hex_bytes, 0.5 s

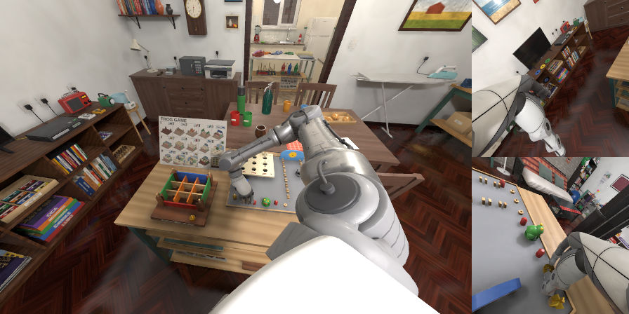R 48 688 441, 0 100 0, 55 0 -84, 7, tips 17 35 122, 18 68 124, 7 47 73, -11 41 66. L -511 227 -141, 0 100 0, 84 -1 -55, 104, tips 9 10 133, 25 -112 135, 6 -113 135, -11 -113 131. Base. Head -42 42. Camera 719, 0 67 74, 100 0 0

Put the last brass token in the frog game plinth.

7FB8057C97E87F27FDFFF8008008008008008008008008008008008008028057FE800800800000800800800800800800800800800800800800800800800800800
